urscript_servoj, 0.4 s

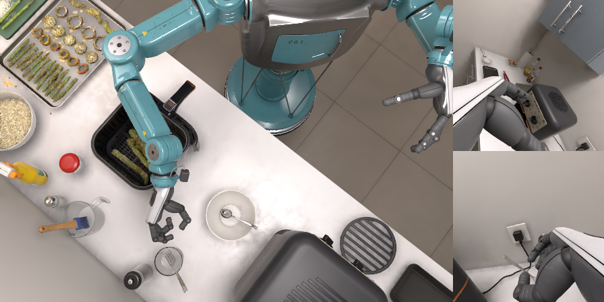R joints 98 72 -86 96 45 -42 121, 660 -424 215, 71 47 -52, 55 -84 0, 11, tips 17 28 107, 18 66 108, 6 43 74. L joints 92 21 -25 121 50 -109 131, 484 81 448, 44 -86 -26, -82 -51 26, 96, tips 15 12 123, 21 -106 124, 4 -106 125. Torso joints 290. Camera 639 -305 1221, -18 2 -98, 10 99 0
servoj([1.7177, 1.2540, -1.4999, 1.6676, 0.7892, -0.7368, 2.1183]) # right
rq_move(225) # right
set_thumb([0.017, 0.028, 0.107]) # right
set_index([0.018, 0.066, 0.108]) # right
set_middle([0.006, 0.043, 0.074]) # right
servoj([1.6127, 0.3692, -0.4313, 2.1172, 0.8799, -1.9098, 2.2938]) # left
rq_move(0) # left
set_thumb([0.015, 0.012, 0.123]) # left
set_index([0.021, -0.106, 0.124]) # left
set_middle([0.004, -0.106, 0.125]) # left
set_torso([0.290])

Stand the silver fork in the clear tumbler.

halt
